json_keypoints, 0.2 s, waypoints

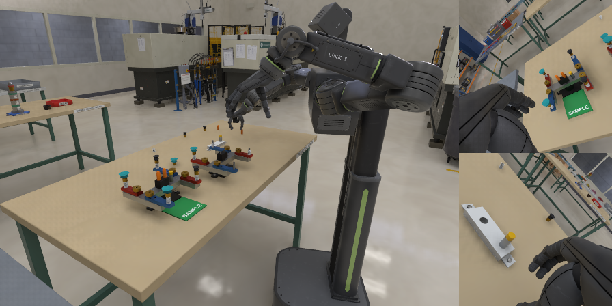R 491 -306 85, 1 0 -100, 99 -11 1, 39, tips 12 13 105, 20 65 105, 5 65 105, -8 34 55, -18 32 50. L 317 471 350, 0 0 -100, -100 0 0, 81, tips 13 10 103, 18 -89 104, 3 -89 105, -11 -90 102, -24 -88 86. Base. Camera 220 1203 521, 19 -91 -36, -98 -20 0
{"right": {"points": [490.3, -306.1, 205.1, 461.9, -303.1, 84.9, 520.7, -309.3, 85.4], "thumb": [12.1, 13.4, 104.7], "index": [20.1, 65.0, 105.2], "middle": [5.0, 65.2, 105.3], "ring": [-8.0, 33.9, 55.4], "little": [-18.2, 32.4, 50.0]}, "left": {"points": [317.2, 471.3, 470.3, 266.7, 471.0, 350.4, 367.3, 471.0, 350.2], "thumb": [12.6, 10.3, 103.3], "index": [17.8, -89.0, 104.3], "middle": [3.3, -89.5, 105.3], "ring": [-10.6, -90.1, 102.1], "little": [-23.7, -87.8, 85.8]}, "base": [0.0, 0.0, 0.000]}

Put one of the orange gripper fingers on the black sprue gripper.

{"right": {"points": [485.6, -423.6, 190.0, 457.8, -422.9, 69.6, 516.8, -424.7, 70.5], "thumb": [12.2, 13.1, 104.7], "index": [19.4, 65.2, 105.9], "middle": [4.9, 65.7, 105.4], "ring": [-8.0, 33.9, 55.6], "little": [-18.0, 32.5, 50.1]}, "left": {"points": [317.3, 471.2, 469.9, 266.8, 471.2, 350.0, 367.4, 471.1, 349.9]}, "base": [-0.1, 0.2, 0.000]}
